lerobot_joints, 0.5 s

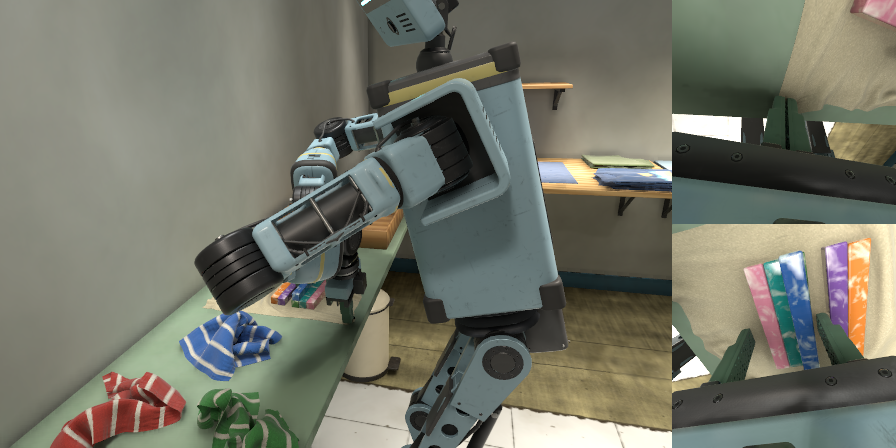R joints 96 13 -109 110 74 -73 12, 329 -8 37, -1 1 -100, 100 -3 -1, 70. L joints 79 40 -108 139 46 -72 105, 214 100 21, 0 -21 -98, -1 -98 21, 1. Torso joints 485. Base. Camera -40 988 548, 28 -90 -32, -96 -28 -3
{"right_j1.pos": 95.7, "right_j2.pos": 13.5, "right_j3.pos": -109.4, "right_j4.pos": 109.9, "right_j5.pos": 73.6, "right_j6.pos": -72.8, "right_j7.pos": 12.3, "right_grip.pos": 63, "left_j1.pos": 78.6, "left_j2.pos": 39.9, "left_j3.pos": -108.4, "left_j4.pos": 139.3, "left_j5.pos": 46.3, "left_j6.pos": -72.3, "left_j7.pos": 105.2, "left_grip.pos": 1, "t1.pos": 484.9, "forward.pos": 0.0, "left.pos": 0.0, "turn_left.pos": 0.0}

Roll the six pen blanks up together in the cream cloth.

{"right_j1.pos": 94.4, "right_j2.pos": 13.2, "right_j3.pos": -110.2, "right_j4.pos": 108.9, "right_j5.pos": 72.2, "right_j6.pos": -72.1, "right_j7.pos": 12.1, "right_grip.pos": 63, "left_j1.pos": 78.6, "left_j2.pos": 39.9, "left_j3.pos": -108.4, "left_j4.pos": 139.3, "left_j5.pos": 46.3, "left_j6.pos": -72.2, "left_j7.pos": 105.1, "left_grip.pos": 0, "t1.pos": 484.8, "forward.pos": -0.1, "left.pos": -0.1, "turn_left.pos": 0.0}
